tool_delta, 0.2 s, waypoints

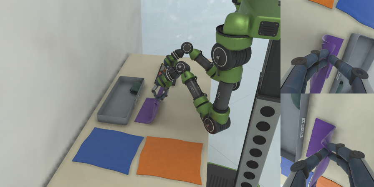R 130 876 1503, -29 96 -4, 94 30 15, 0, tips 0 -6 147, 12 8 147, -12 8 147. L 71 891 1293, -29 96 2, -95 -29 6, 0, tips 0 11 146, 12 -6 147, -12 -6 147. Base. Camera 1080, -2 55 83, 100 4 0

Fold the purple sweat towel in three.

R489534521496500500500t500518491i500487494m500487494 L505465520504500500500t500485493i500512495m500512495 B500500500
